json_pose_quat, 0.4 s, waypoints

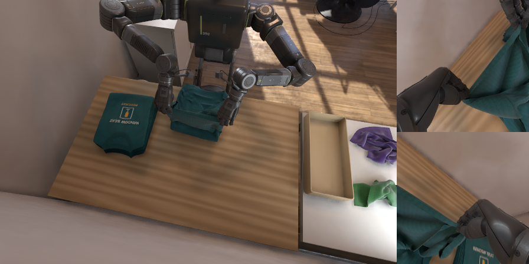R 520 -128 237, 4 0 -100, 100 0 4, 0, tips 15 36 125, 21 50 126, 2 50 127, -13 47 122, -28 49 109. L 522 120 236, 3 -2 -100, -94 35 -4, 0, tips 15 -42 125, 22 -49 125, 3 -50 126, -13 -47 122, -28 -49 110. Base. Camera 959 110 1070, -39 -9 -92, -20 98 -1
{"right": {"position": [0.520, -0.128, 0.237], "rotation": [0.012, 0.708, 0.706, 0.013], "gripper": 0.000, "thumb": [0.015, 0.036, 0.125], "index": [0.021, 0.050, 0.126], "middle": [0.002, 0.050, 0.127], "ring": [-0.013, 0.047, 0.122], "little": [-0.028, 0.049, 0.109]}, "left": {"position": [0.522, 0.120, 0.236], "rotation": [0.009, -0.571, 0.821, -0.015], "gripper": 0.000, "thumb": [0.015, -0.042, 0.125], "index": [0.022, -0.049, 0.125], "middle": [0.003, -0.050, 0.126], "ring": [-0.013, -0.047, 0.122], "little": [-0.028, -0.049, 0.110]}, "base": [0.000, 0.000, 0.000]}

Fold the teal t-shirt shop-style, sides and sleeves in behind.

{"right": {"position": [0.521, -0.129, 0.237], "thumb": [0.020, 0.076, 0.105], "index": [0.018, 0.028, 0.115], "middle": [0.005, 0.037, 0.119]}, "left": {"position": [0.523, 0.121, 0.236], "rotation": [0.009, -0.571, 0.821, -0.016], "thumb": [0.020, -0.079, 0.105], "index": [0.018, -0.028, 0.115], "middle": [0.005, -0.040, 0.120], "ring": [-0.012, -0.047, 0.122], "little": [-0.028, -0.050, 0.110]}, "base": [0.090, 0.000, -0.003]}
